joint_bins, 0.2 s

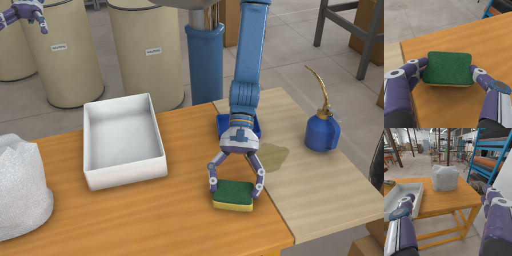R joints 151 44 121 117 -39 -98, 629 -234 1125, 84 51 -18, 53 -84 9, 126, tips 0 -75 146, 12 74 147, -12 74 147. L joints 112 31 76 -10 19 84, 728 500 889, 75 23 -62, 30 -95 1, 78, tips 0 49 146, 12 -45 147, -12 -47 147. Torso joints 755. Camera 1258 711 1537, -67 -40 -63, -48 88 -5

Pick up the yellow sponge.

128 128 128 128 128 128 255 128 128 128 128 128 128 128 128 128 128 128 128 128 128 128 134 128 128 128 128 128 128 128 128 128 128
